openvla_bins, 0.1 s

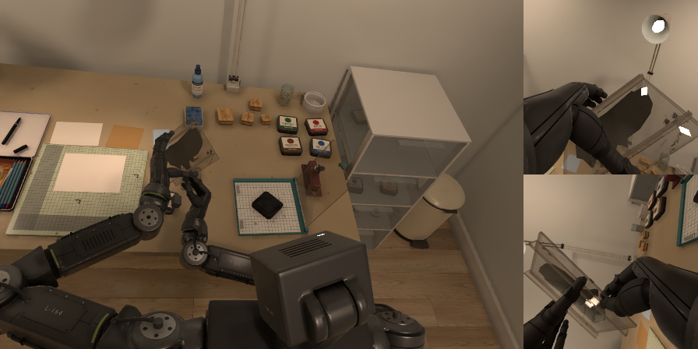R -193 8 975, -50 -87 -7, 58 -38 72, 0, tips 13 34 104, 18 44 106, 3 44 104, -11 43 102, -22 38 91. L -197 -52 936, 58 -42 70, 51 85 9, 81, tips 13 19 99, 18 -98 99, 3 -98 100, -11 -98 98, -23 -92 83. Camera 979, 16 -61 -77

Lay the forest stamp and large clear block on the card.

128 128 128 128 128 128 0 128 128 128 128 128 128 128 128 128 128 128 128 128 128 128 128 128 128 128 128 128 255 128 125 128 128 131 129 128 132 128 128 132 128 128 128 128
